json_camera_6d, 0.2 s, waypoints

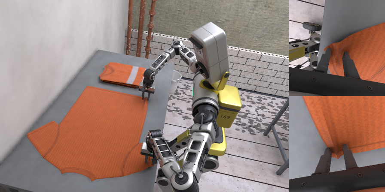R 10 17 1504, -11 77 63, -97 -21 9, 28. L 30 350 1103, -10 76 64, -97 -21 9, 29. Base. Camera 1778, 10 -77 -63
{"right": {"position": [0.010, 0.017, 1.504], "rotation": [-0.199, 0.604, -0.772, -0.974, -0.210, 0.088], "gripper": 0.028}, "left": {"position": [0.030, 0.350, 1.103], "rotation": [-0.203, 0.610, -0.766, -0.974, -0.206, 0.094], "gripper": 0.029}, "base": [0.000, 0.000, 0.000]}

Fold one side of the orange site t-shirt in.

{"right": {"position": [0.007, 0.018, 1.505], "rotation": [-0.200, 0.608, -0.768, -0.975, -0.205, 0.092], "gripper": 0.025}, "left": {"position": [0.027, 0.351, 1.104], "rotation": [-0.202, 0.610, -0.766, -0.974, -0.206, 0.093], "gripper": 0.026}, "base": [0.000, 0.000, 0.000]}
